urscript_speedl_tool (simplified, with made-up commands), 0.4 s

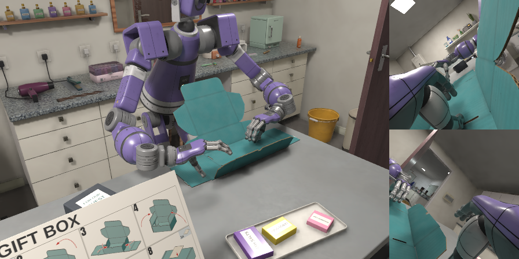R 51 545 873, 72 68 13, 67 -73 12, 96, tips 15 -12 123, 21 106 124, 4 106 125, -13 107 122. L 220 601 1129, -43 82 -38, 62 57 53, 38, tips 16 -27 122, 21 -80 125, 4 -80 125, -12 -81 122. Base. Camera 1467, -1 44 90, 100 3 0

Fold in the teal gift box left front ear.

right: speedl(in_tool([-0.032, 0.021, 0.033, -0.03, -0.06, 0.05]), a=5)
right: rq_move(0)
right: set_thumb([0.000, 0.000, 0.000])
right: set_index([0.000, 0.000, 0.000])
right: set_middle([0.000, 0.000, 0.000])
right: set_ring([0.000, 0.000, 0.000])
left: speedl(in_tool([-0.001, 0.001, 0.000, 0.00, 0.00, 0.00]), a=5)
left: rq_move(82)
left: set_thumb([-0.001, 0.027, 0.000])
left: set_index([0.000, 0.000, 0.000])
left: set_middle([0.000, 0.000, 0.000])
left: set_ring([0.000, 0.000, 0.000])
set_base([0.000, 0.000, 0.000])
